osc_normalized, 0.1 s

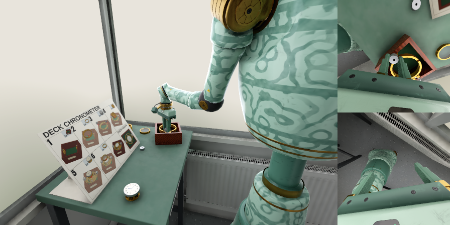R 263 -171 159, 1 0 -100, 28 -96 0, 110. L 430 345 98, 0 0 -100, 92 40 0, 23. Base. Camera -397 492 517, 92 -18 -36, -20 -98 -2

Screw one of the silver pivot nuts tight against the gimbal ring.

[0.000, 0.000, 0.000, 0.000, 0.000, 0.000, -1.00, 0.002, 0.000, -0.013, 0.000, 0.000, 0.000, 0.78, 0.000, 0.000, 0.000]
